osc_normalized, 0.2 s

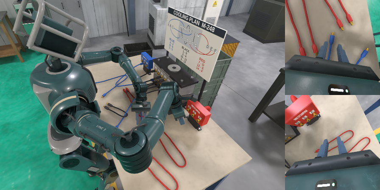R 484 -334 217, 36 -13 -92, -32 -95 1, 28. L 353 -161 64, -21 -47 -86, -91 42 0, 31. Base. Camera 105 -694 808, 32 67 -67, 90 -43 1

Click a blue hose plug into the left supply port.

[0.000, 0.000, 0.000, 0.000, 0.000, 0.000, 0.48, -0.020, -0.063, -0.097, 0.000, 0.000, 0.007, 0.43, 0.000, 0.000, 0.000]
